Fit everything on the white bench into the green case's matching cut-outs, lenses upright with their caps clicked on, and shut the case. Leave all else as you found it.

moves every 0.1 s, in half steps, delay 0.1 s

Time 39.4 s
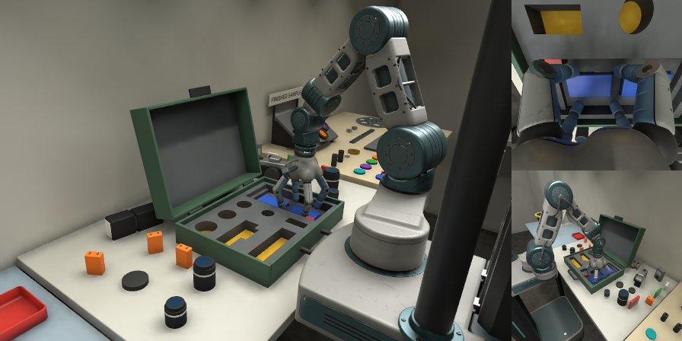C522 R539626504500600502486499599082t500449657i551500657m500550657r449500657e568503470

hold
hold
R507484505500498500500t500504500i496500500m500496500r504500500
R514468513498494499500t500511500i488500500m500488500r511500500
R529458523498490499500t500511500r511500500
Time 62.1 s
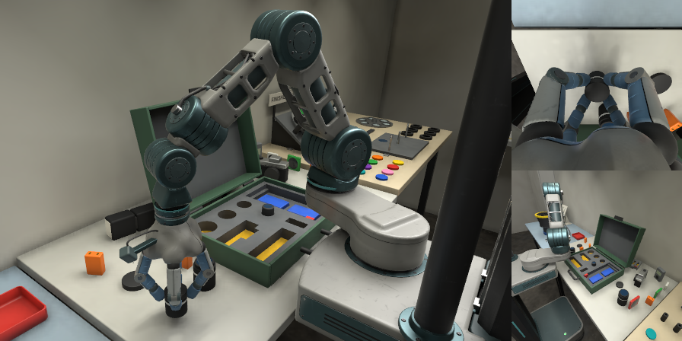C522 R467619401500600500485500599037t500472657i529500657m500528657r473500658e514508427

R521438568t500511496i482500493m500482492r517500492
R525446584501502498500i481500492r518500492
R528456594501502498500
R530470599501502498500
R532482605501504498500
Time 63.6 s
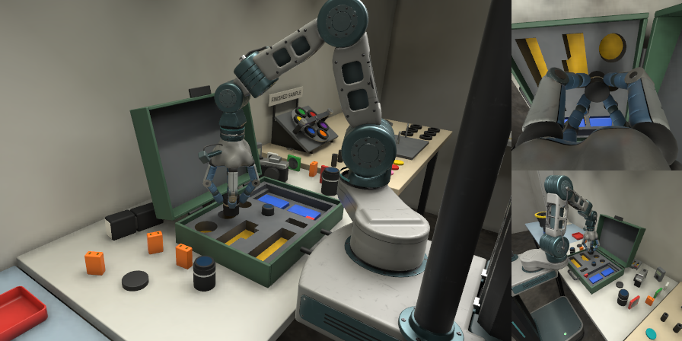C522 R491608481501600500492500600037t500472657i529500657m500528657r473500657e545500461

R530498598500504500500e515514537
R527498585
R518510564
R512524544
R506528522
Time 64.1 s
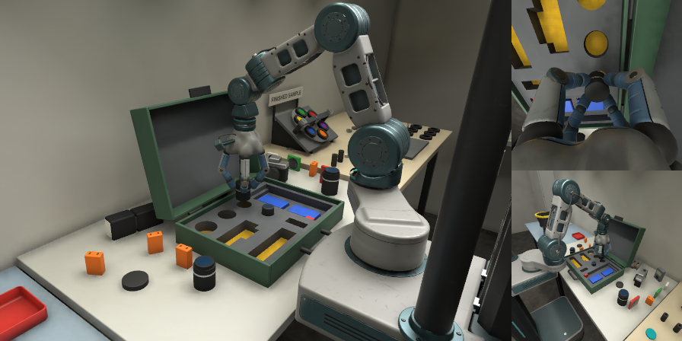C522 R497609501501600499494501600037t500472657i529500657m500528657r473500657e547503468

R501526507
R501516498
hold
hold
hold
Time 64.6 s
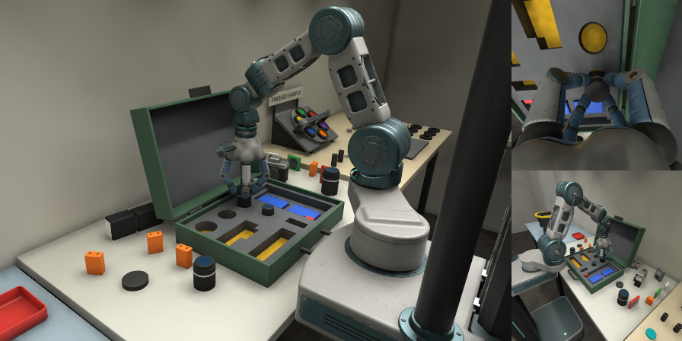C522 R498614502501600500494500600037t500472657i529500657m500528657r473500657e545505471

hold
R500500500502500501500
R500504500
R501506498m501482492
R501508498
R500510500
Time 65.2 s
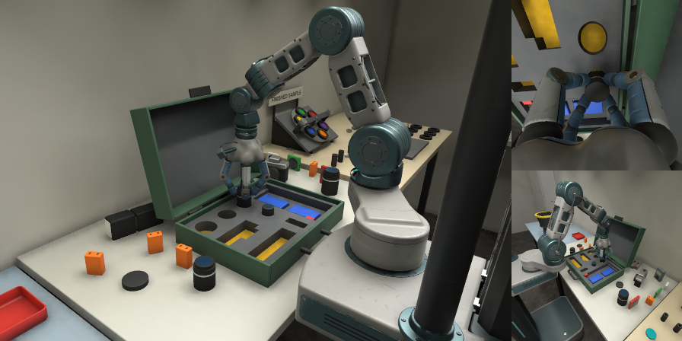C522 R498615502500600500494500600037t500472657i529500657m500528657r473500657e545505471

R500510500i481499492m501482492r518499492
R500510500i481499492m501482492r518499492
R500510500i481499492m501482492r518499492
R500510500i481499492m501482492r518499492
R500510500i481499492m501482492r518499492
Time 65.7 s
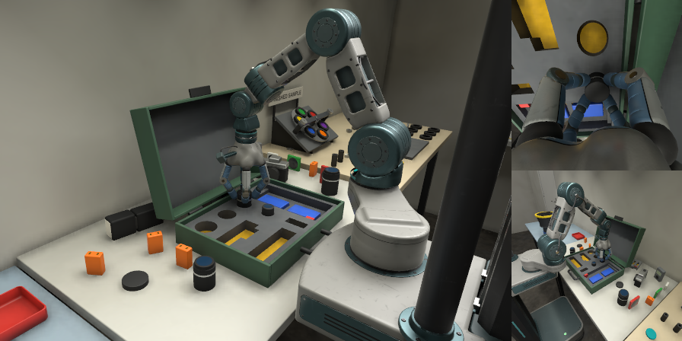C522 R498618502500600500494500600037t500472657i529500657m500528657r473500657e543506471

R500510500i481499492m501482492r518499492
R500510500i481499492m501482492r518499492
R500510500i481499492m502482492r518499492
R500508500i481499492m502482492r518499492
R500508500i481499492m502482492r518499492
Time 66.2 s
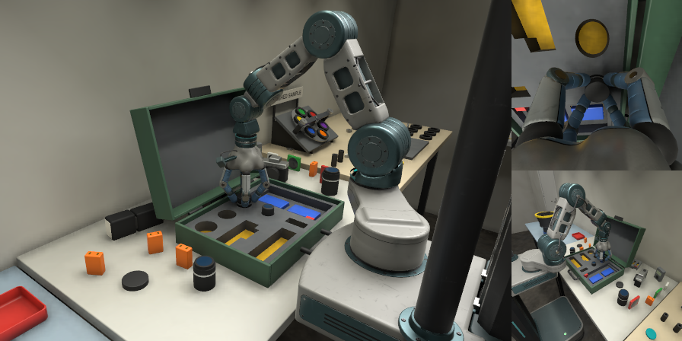C522 R498621502500600500494500600037t500472657i529500657m500528657r473500657e542507473

R500510500i481499492m502482492r518499492
R500510500i481499492m502482492r518499492
R501510498i481499492m502482492r518499492
R500500500i482499492m502482492r518499492
Ri482499492m502482492r518499492
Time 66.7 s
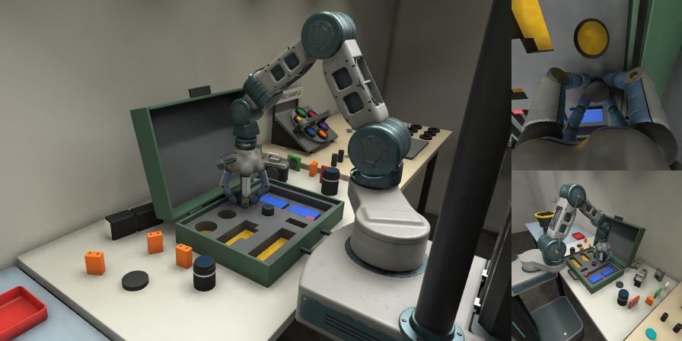C522 R498622502500600501494499600037t500472657i529500657m500528657r473500657e541507473

R500500500i482499492m502482492r518499492
Ri482499492m502482492r518499492
Ri482499492m502482492r518499492
Ri482499492m502482492r518499492
Rt500506498i490499496m501490496r510499496
R501498498t500501500i499500500m500499500r501500500
Rt500498500i502500500m500502500r498500500
R500496500t500496500i504500500m500504500r496500500
R500490500t500491500i509500500m500510500r489500500
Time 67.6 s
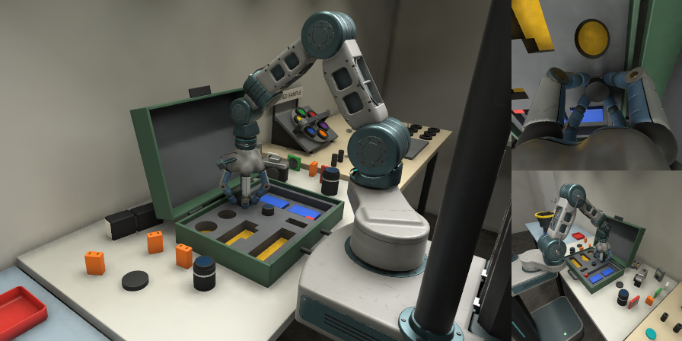C522 R498622502500600500494500600041t500470657i531500658m500530658r471500658e541507473

R500480500t500484500i515500500m500516500r483500500
R506472507499504502500t500488500i512500500m500513500r486500500
R515468517499512502500i507500500r492500500
R526472531500520500500m500502500
R533480540500528500500
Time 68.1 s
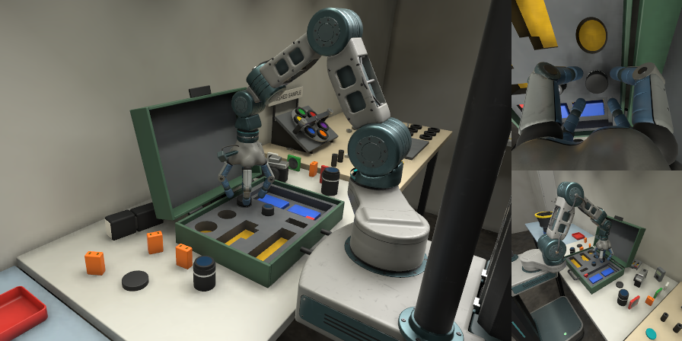C522 R499616504499600500498500600070t500455657i544500658m500544658r455500658e545505472

R541486548500532500500
R551488554500534500500
R559488560500536500500
R562488563500536500500
R565488567500536500500
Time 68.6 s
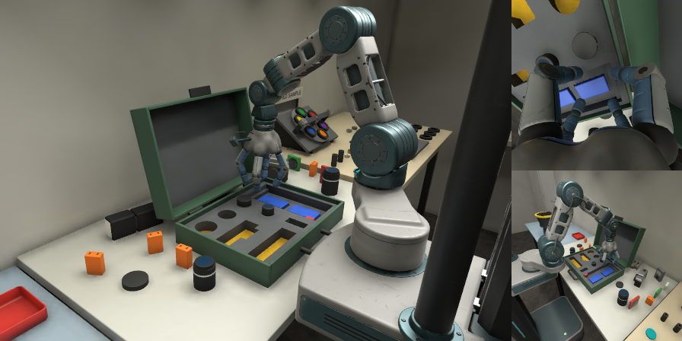C522 R513612519499600500530500595070t500455657i545500658m500545658r455500658e554504476

R571486569500536500500
R568484570500536500500
R561484571501536498500
R549486575501534498500e518518534
R533488577502534501500
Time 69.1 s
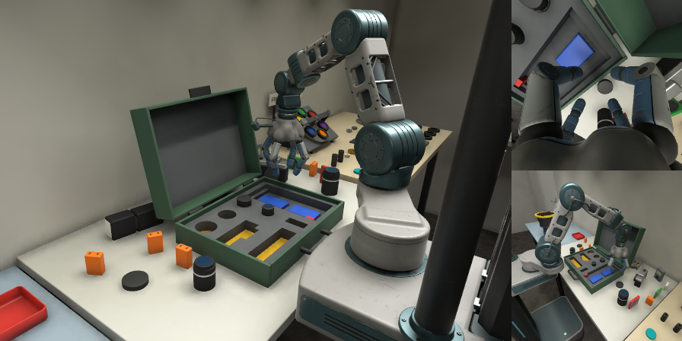C522 R529608536499600500557500582070t500455657i545500658m500545658r455500658e560506482

R519490579500536500500
R497490584501536498500
R480492587501536498500
R469494589502536501500
R462498586502534501500
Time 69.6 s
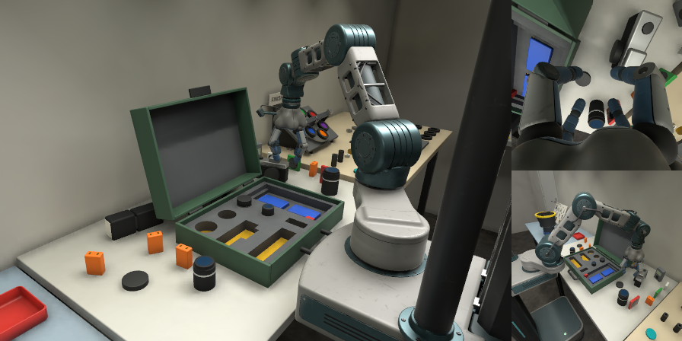C522 R532605558500600500581500559070t500455657i545500658m500545658r455500658e557515495

R459504576502530501500
R467512558503522499500
R483522534503512499500
R492522514502506501500
R498512506502502501500
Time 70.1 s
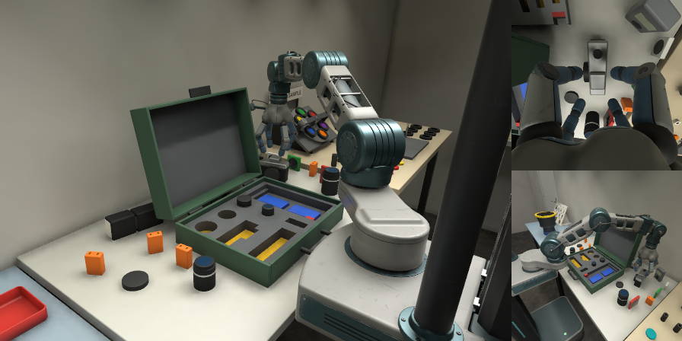C522 R524608575500600499593500537070t500455657i545500658m500545658r455500658e547532508

hold
hold
hold
R499510497500498500500
R498524495
